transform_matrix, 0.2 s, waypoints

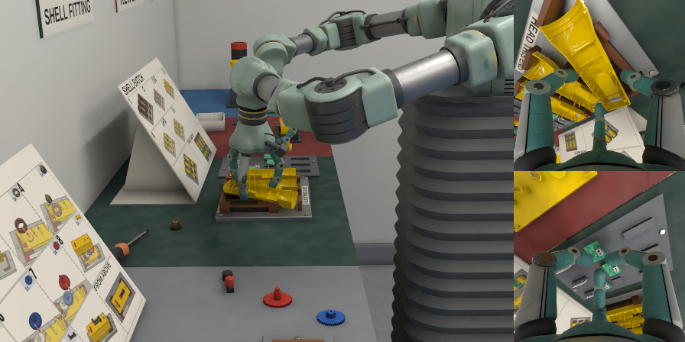R 501 -288 48, 0 0 -100, -50 87 0, 20, tips 0 -18 133, 16 9 133, -15 9 133. L 539 50 54, 6 -16 -99, 29 95 -13, 70, tips 0 43 147, 37 -22 147, -38 -21 147. Base. Camera 457 1388 519, 5 -95 -31, -100 -4 -3
right matrix: -0.867 -0.497 0.001 0.501 -0.497 0.867 -0.002 -0.288 0.000 -0.002 -1.000 0.048; gripper: 0.020; thumb: 0.000 -0.018 0.133; index: 0.016 0.009 0.133; middle: -0.015 0.009 0.133
left matrix: -0.957 0.285 0.059 0.539 0.273 0.949 -0.158 0.050 -0.101 -0.135 -0.986 0.054; gripper: 0.070; thumb: 0.000 0.043 0.147; index: 0.037 -0.022 0.147; middle: -0.038 -0.021 0.147
base: 0.000 0.000 0.000

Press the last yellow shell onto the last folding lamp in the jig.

right matrix: -0.867 -0.498 0.001 0.501 -0.498 0.867 -0.002 -0.288 0.000 -0.003 -1.000 0.048; thumb: 0.000 -0.018 0.132
left matrix: -0.956 0.286 0.061 0.539 0.273 0.949 -0.159 0.049 -0.103 -0.136 -0.985 0.054; gripper: 0.065; thumb: 0.000 0.039 0.147; index: 0.033 -0.019 0.147; middle: -0.034 -0.019 0.147
